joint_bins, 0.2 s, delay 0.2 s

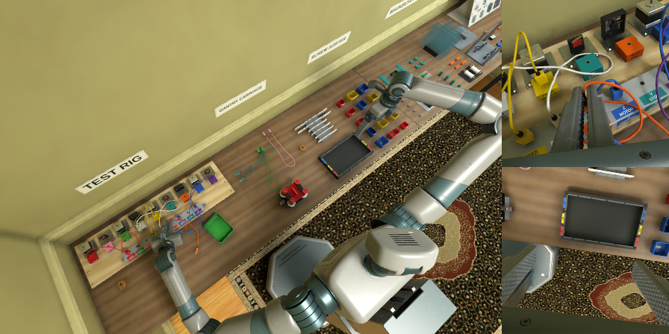R joints -6 124 16 113 124 -85 27, 436 -461 403, 0 0 -100, 0 -100 0, 128. L joints 14 53 -5 93 68 -53 -18, 690 504 80, 73 -26 -63, -34 -94 -1, 6. Torso joints 695. Base. Camera 245 324 1353, 32 -24 -92, -59 -81 0

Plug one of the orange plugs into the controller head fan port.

128 128 128 128 128 128 128 255 128 128 128 127 128 129 127 8 128 128 128 128
